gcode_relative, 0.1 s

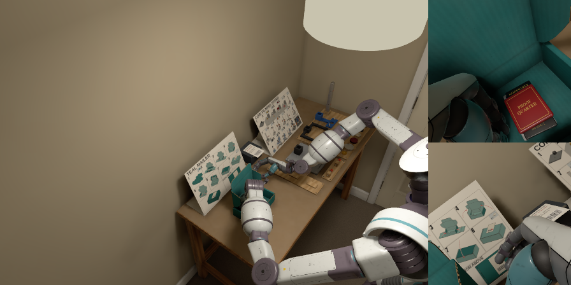R 824 -21 114, 41 83 -39, 90 -44 0, 44, tips 21 25 154, 30 89 154, 6 89 154. L 724 155 12, -36 -4 -93, -93 -10 36, 0, tips 20 -48 153, 30 -61 153, 6 -63 154. Base. Camera 35 973 1493, 56 -49 -66, -71 -70 -8

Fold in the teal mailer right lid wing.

T1 G91 G1 X-1.5 Y5.3 Z0.5 A-0.4 B0.4 C4.2 S48.8
